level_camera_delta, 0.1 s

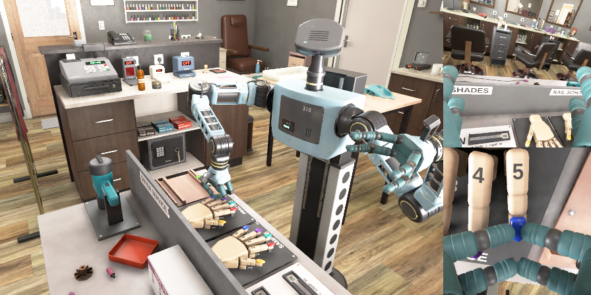R -10 683 1022, -6 100 5, -74 -8 67, 4, tips 19 -9 108, 19 11 109, -19 6 108, -19 -7 108. L 320 310 606, -96 7 -26, -27 -24 93, 112, tips 19 66 131, 19 -66 131, -19 -66 131, -19 66 131. Base. Camera 704, 1 42 91, 100 -1 0

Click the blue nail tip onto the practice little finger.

R500501501500500500507t500496500i500505500m500504500r500496500 L500500500500500500500 B500500500
